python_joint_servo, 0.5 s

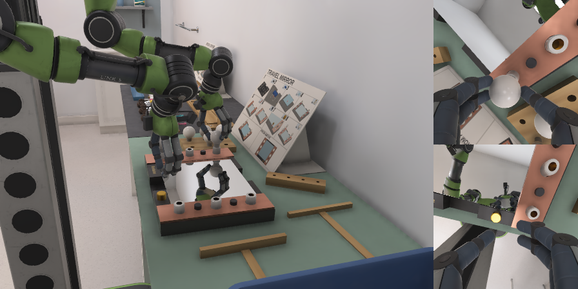R joints -13 -35 112 40 -84 76, 194 -123 132, 0 0 -100, 34 -94 0, 31, tips 0 -24 145, 12 23 146, -12 23 146. L joints -14 -5 87 -14 -102 -36, 401 143 101, 17 -21 -96, -63 73 -27, 37, tips 0 28 145, 12 -26 147, -12 -27 147. Torso joints 837. Base. Camera 90 -908 505, 27 89 -37, 96 -28 3
right.servo_j([-0.229, -0.611, 1.953, 0.694, -1.465, 1.334])
right.gripper.move(0.031)
right.move_thumb(0.000, -0.024, 0.145)
right.move_index(0.012, 0.023, 0.146)
right.move_middle(-0.012, 0.023, 0.146)
left.servo_j([-0.246, -0.090, 1.516, -0.239, -1.778, -0.622])
left.gripper.move(0.037)
left.move_thumb(0.000, 0.028, 0.145)
left.move_index(0.012, -0.026, 0.147)
left.move_middle(-0.012, -0.027, 0.147)
torso.move(0.837)
base.move(0.000, 0.000, 0.000)

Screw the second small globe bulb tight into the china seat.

right.gripper.move(0.030)
right.move_index(0.012, 0.024, 0.146)
left.servo_j([-0.262, -0.108, 1.532, -0.427, -1.316, -1.795])
left.gripper.move(0.022)
left.move_thumb(0.000, 0.012, 0.141)
left.move_index(0.012, -0.015, 0.144)
left.move_middle(-0.012, -0.015, 0.144)
